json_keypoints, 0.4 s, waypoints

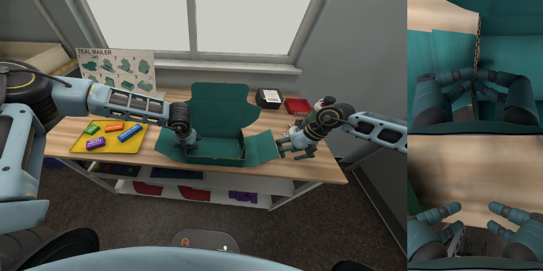R 454 -303 37, -1 17 -99, 2 -99 -17, 39, tips 19 -28 112, 19 27 112, -19 28 112, -19 -28 112. L 469 108 31, 23 0 -97, 0 -100 0, 0, tips 19 6 108, 19 -7 108, -19 -11 126, -19 4 124. Base. Head 6 50. Camera 129 6 520, 63 6 -77, 10 -100 0
{"right": {"points": [455.6, -323.0, 155.7, 453.4, -273.5, 42.4, 454.5, -331.8, 32.4], "thumb": [18.6, -27.8, 112.1], "index": [18.6, 27.5, 111.8], "middle": [-18.6, 28.0, 112.3], "ring": [-18.6, -28.0, 112.3]}, "left": {"points": [440.8, 108.0, 147.9, 468.8, 98.4, 31.1, 468.7, 118.4, 31.2], "thumb": [18.5, 5.7, 107.7], "index": [18.6, -7.1, 108.0], "middle": [-18.6, -11.3, 125.5], "ring": [-18.6, 3.7, 124.3]}, "base": [0.0, 0.0, 0.000], "head": [0.098, 0.880]}

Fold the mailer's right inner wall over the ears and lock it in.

{"right": {"points": [454.6, -302.0, 156.4, 452.3, -222.3, 62.0, 453.4, -275.1, 35.8], "thumb": [18.6, -28.7, 111.8], "index": [18.6, 27.6, 112.3], "middle": [-18.6, 28.1, 112.4], "ring": [-18.6, -27.1, 111.3]}, "left": {"points": [440.6, 108.7, 144.8, 467.8, 99.0, 27.9, 467.8, 119.0, 27.9], "thumb": [18.6, -1.0, 102.8], "index": [18.6, 5.8, 96.2], "middle": [-18.6, -3.7, 122.4], "ring": [-18.6, -2.9, 121.0]}}
